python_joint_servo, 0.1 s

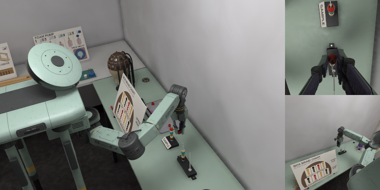R joints 73 106 -74 102 -71 101 -51, 670 -152 971, 0 0 -100, 100 -10 0, 17. Torso joints 609. Base. Camera 117 -1300 2096, 25 78 -57, 93 -36 -9
arm.servo_j([1.271, 1.847, -1.298, 1.783, -1.232, 1.770, -0.887])
arm.gripper.move(0.017)
torso.move(0.609)
base.move(0.000, 0.000, 0.000)

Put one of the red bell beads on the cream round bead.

arm.servo_j([1.333, 1.825, -1.301, 1.753, -1.261, 1.782, -0.993])
arm.gripper.move(0.000)
